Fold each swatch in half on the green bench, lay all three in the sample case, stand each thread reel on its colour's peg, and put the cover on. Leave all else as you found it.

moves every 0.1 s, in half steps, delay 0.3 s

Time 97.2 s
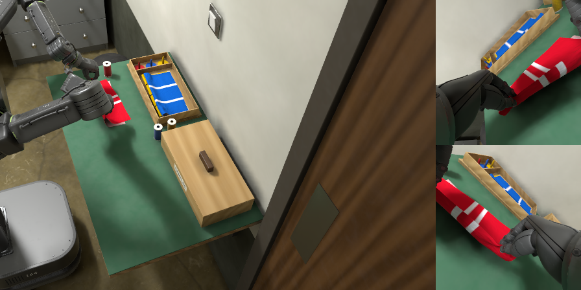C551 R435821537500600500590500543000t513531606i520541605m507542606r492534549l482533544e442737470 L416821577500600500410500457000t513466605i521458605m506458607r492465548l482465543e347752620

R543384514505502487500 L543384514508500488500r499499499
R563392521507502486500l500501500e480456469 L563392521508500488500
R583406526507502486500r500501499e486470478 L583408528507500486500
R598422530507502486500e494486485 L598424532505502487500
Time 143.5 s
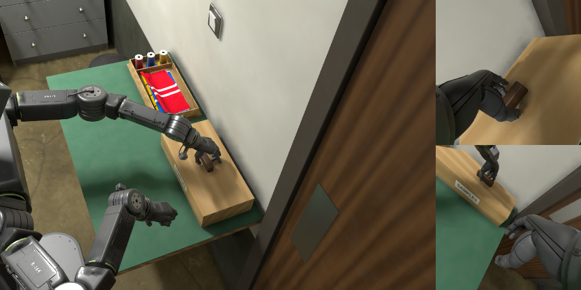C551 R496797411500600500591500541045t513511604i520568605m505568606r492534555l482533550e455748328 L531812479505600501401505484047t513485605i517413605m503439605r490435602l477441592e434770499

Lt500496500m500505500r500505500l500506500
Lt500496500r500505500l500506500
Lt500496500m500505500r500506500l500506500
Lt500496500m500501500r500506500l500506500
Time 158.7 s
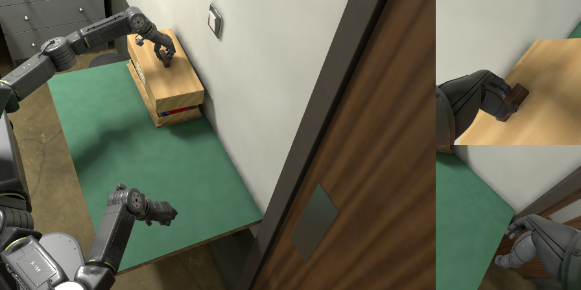C551 R496797411500600500591500541045t513511604i520568605m505568606r492534555l482533550e455748328 L487792585505600500401505485017t513476604i518445606m503448605r489451602l477451592e399763544

hold
hold
Lt500483495i499511496m500504499r501504499
hold
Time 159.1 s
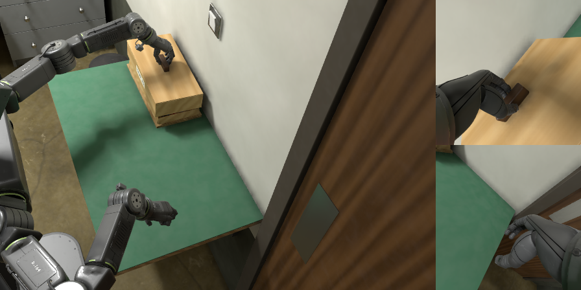C551 R496797411500600500591500541045t513511604i520568605m505568606r492534555l482533550e455748328 L486797586505600500401505485017t513476604i518445606m503448605r489451602l477451592e399765545

hold
hold
L498494494
L497494493
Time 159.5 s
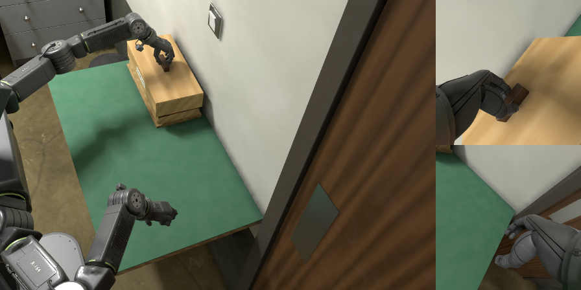C551 R496797411500600500591500541045t513511604i520568605m505568606r492534555l482533550e455748328 L487797586505600500401505485018t513477604i517445605m503448605r490452602l477451592e399765544

hold
hold
hold
hold
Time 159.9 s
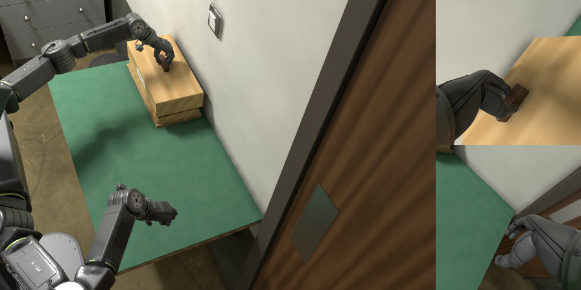C551 R496797411500600500591500541045t513511604i520568605m505568606r492534555l482533550e455748328 L487797585505600501401505485018t513477605i517445605m503448605r490452602l477451592e399765545

L498498496502500499500
L498502494
L498506494504500500500
L498508494504498500500e495500504
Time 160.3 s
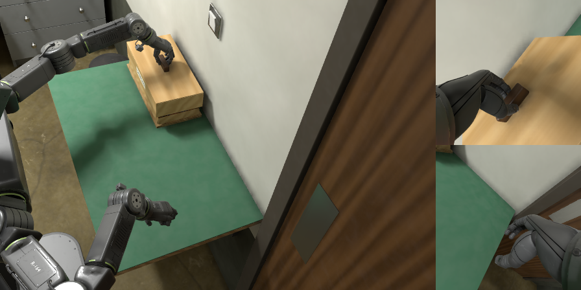C551 R496797411500600500591500541045t513511604i520568605m505568606r492534555l482533550e455748328 L487797585505600501401505485018t513477605i517445605m503448605r490452602l477451592e398765545

L498510496
L498508496
L497508497
L497510497
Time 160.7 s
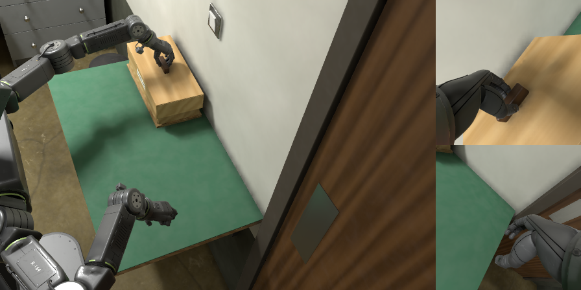C551 R496797411500600500591500541045t513511604i520568605m505568606r492534555l482533550e455748328 L487799585505600503401506484018t513477605i517445605m503448605r490452602l477451592e397766546

L497510497
L497508497
L497508499
L497508499
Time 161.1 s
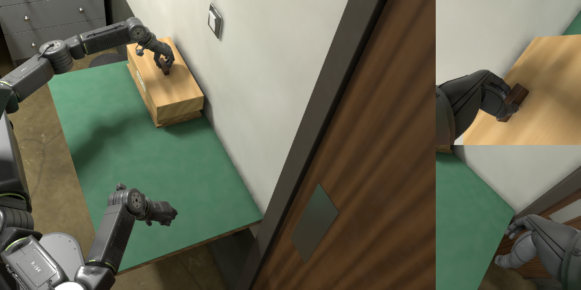C551 R496797411500600500591500541045t513511604i520568605m505568606r492534555l482533550e455748328 L487801585505600503401506484018t513477605i517445605m503448605r490452602l477451592e396767546

L498510496
L498510496
L497508497
L497508497
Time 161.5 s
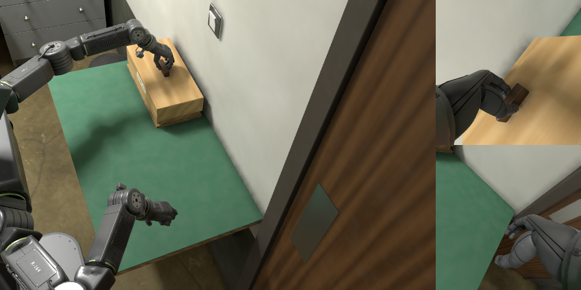C551 R496797411500600500591500541045t513511604i520568605m505568606r492534555l482533550e455748328 L487803585505600503401506484018t513477605i517445605m503448605r490452602l477451592e396768546

L497508497
L497508497
L497508499
L497508499
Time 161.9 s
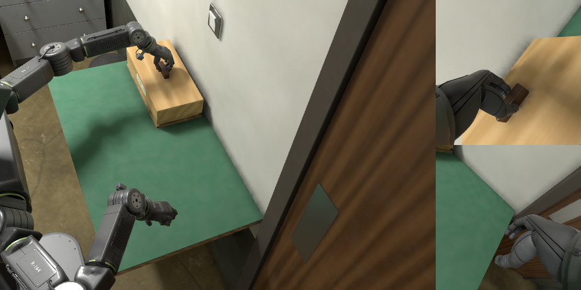C551 R496797411500600500591500541045t513511604i520568605m505568606r492534555l482533550e455748328 L487805585505600503401506484018t513477605i517445605m503448605r490452602l477451592e396769546

L498510496
L498510496
L498510496
L497512497
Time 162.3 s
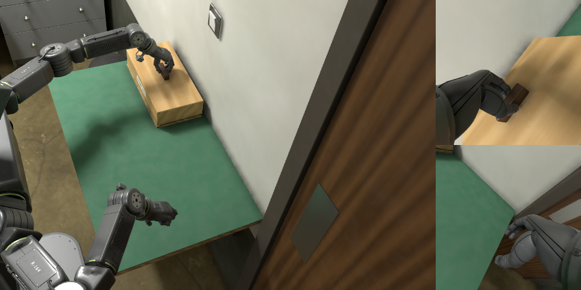C551 R496797411500600500591500541045t513511604i520568605m505568606r492534555l482533550e455748328 L487808585505600503401506484018t513477605i517445605m503448605r490452602l477451592e396770546

L497512499
hold
L498498501
hold
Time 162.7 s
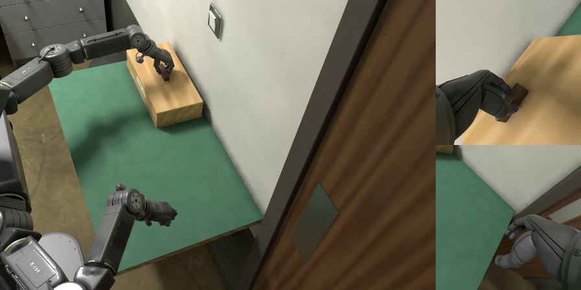C551 R495797411500600500591500541045t513511604i520568605m505568606r492534555l482533550e455748328 L487809584506600503401506484017t513477604i517445605m503448605r490452602l477451592e396771546

hold
Li500509498m501503499r500504498
hold
L497500499
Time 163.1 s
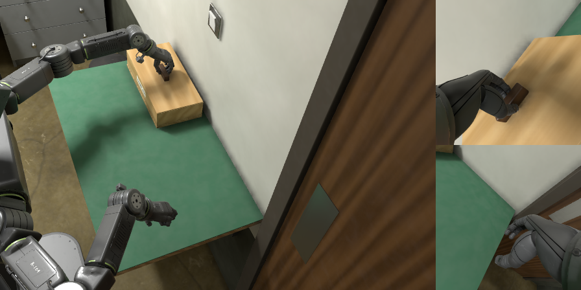C551 R496798411500600500591500541045t513511604i520568605m505568606r492534555l482533550e455748328 L487808584505600503401506484017t513477604i517445605m503448605r490452602l477451592e396771546

L497502499t501484495r500503498
Lt500493498i500504499m500501499r500502499
L497500499t500501500i500499500m499500500r500500501
Lm500499500r500499500l500499500
L497498499t500502500i500498500m500498500r500498500l500498500
L497482499t500502500i500498500m500497500r500497500l500497500
L497460499t500504500i500496500m500496500r500496500l500495500
L491436495t500508500i500492500m500489500r501490500l500489500
